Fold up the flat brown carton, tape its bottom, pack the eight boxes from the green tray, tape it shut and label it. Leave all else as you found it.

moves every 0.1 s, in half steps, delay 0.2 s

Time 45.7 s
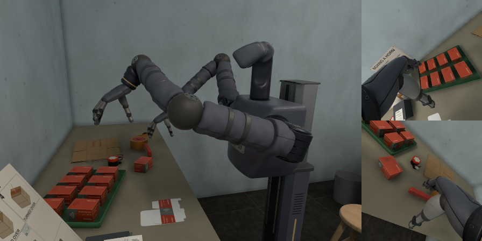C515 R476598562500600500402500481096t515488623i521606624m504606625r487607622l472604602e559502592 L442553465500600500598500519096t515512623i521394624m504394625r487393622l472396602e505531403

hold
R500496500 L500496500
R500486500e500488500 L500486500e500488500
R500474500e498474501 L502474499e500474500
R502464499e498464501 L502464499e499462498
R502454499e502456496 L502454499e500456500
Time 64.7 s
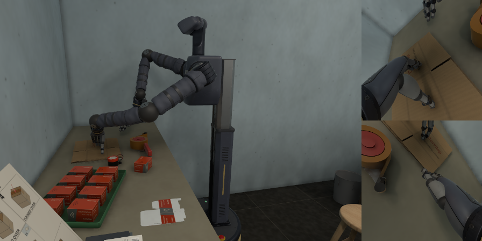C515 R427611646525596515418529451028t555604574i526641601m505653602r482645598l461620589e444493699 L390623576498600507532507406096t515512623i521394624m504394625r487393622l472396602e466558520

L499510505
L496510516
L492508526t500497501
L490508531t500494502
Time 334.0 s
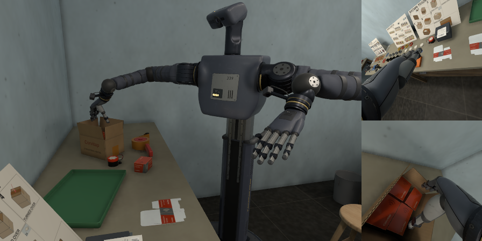C515 R388577573509599515412501547096t515489623i521602626m504604625r488604622l472603603e455521617 L567564405496600497572505569029t556396574i527356597m505347602r483355597l460376584e666520439

hold
hold
hold
hold
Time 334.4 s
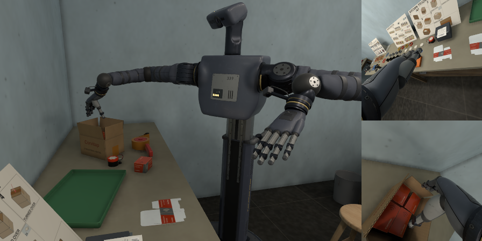C515 R387574571508599515412500547096t515489623i521602626m504604625r488604622l472603603e454521616 L567564405496600497572505569029t556396574i527356597m505347602r483355597l460376584e666520439

R502502499
hold
hold
R503498494
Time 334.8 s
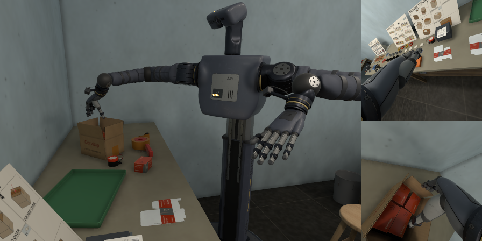C515 R387574571508599515412500547096t515489623i521602626m504604625r488604622l472603603e454521617 L567564405496600497572505569029t556396574i527356597m505347602r483355597l460376584e666520439

R526492457499494503500
R553484416498486504500
R564478395498484504500
R566478394499484503500
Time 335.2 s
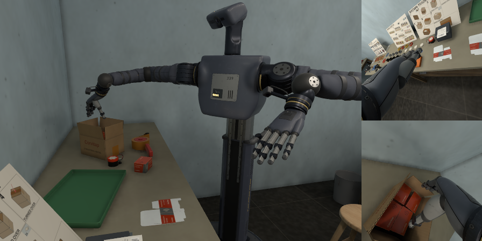C515 R389573567507599515411500546096t515489623i521602626m504604625r488604622l472603603e454521616 L567564405496600496572505569029t556396574i527356597m505347602r483355597l460376584e666520439

R564480395499484503500
R562482396497484502500
R562482396497484502500
R565484397497484502500
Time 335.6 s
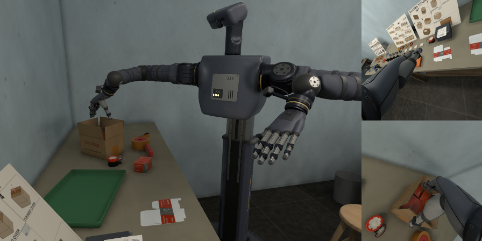C515 R405568541502599514406497533096t515489623i521602626m504604625r488604622l472603603e443518604 L567564405496600497572505569029t556396574i527356597m505347602r483355597l460376584e666520439

R565486397496484500500e453480412 Le502500499
R564486395496484500500e459472401
R562486396496484500500e464476391
R562488396497484499500e471480387
